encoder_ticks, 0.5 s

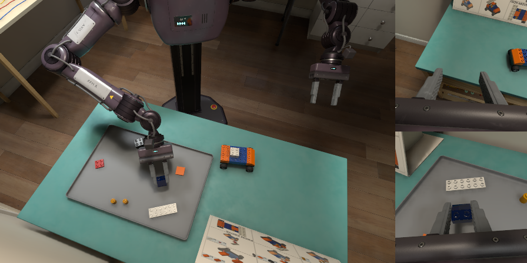R joints 52 55 -74 106 -21 -50 -83, 614 -204 66, 78 0 -63, 0 -100 0, 31. L joints 105 107 -105 122 -41 0 -95, 493 394 201, 73 -24 -64, -31 -95 1, 60. Torso joints 680. Base. Camera 883 -130 807, -50 10 -86, 20 98 0
2636,2677,1209,3251,1806,1481,1105,31,3241,3267,853,3434,1576,2045,970,60,680,0,0,2048

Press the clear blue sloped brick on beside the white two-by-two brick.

2675,2643,1227,3276,1725,1588,1044,19,3241,3267,853,3434,1576,2045,970,60,680,0,0,2048
